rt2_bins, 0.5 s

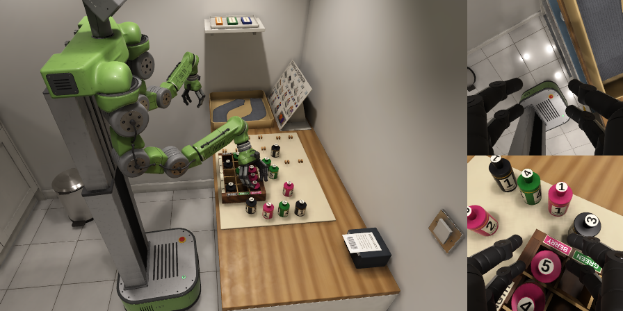R 531 -137 96, 26 -53 -81, -90 -44 0, 53, tips 18 -35 147, 18 34 147, -18 34 147, -18 -34 147. L 309 524 137, 0 -1 -100, 85 -52 0, 54, tips 18 35 147, 18 -35 146, -18 -35 146, -18 35 147. Base. Camera 277 -1020 992, 13 76 -63, 99 -17 0

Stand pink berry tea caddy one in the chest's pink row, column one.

0 136 104 147 132 129 162 145 128 128 128 128 128 128 128 128 128 128 128 128 128 128 128 128 128 128 146 128 128 128 128 128 128 128 128 128 128 128 128 128 128 128
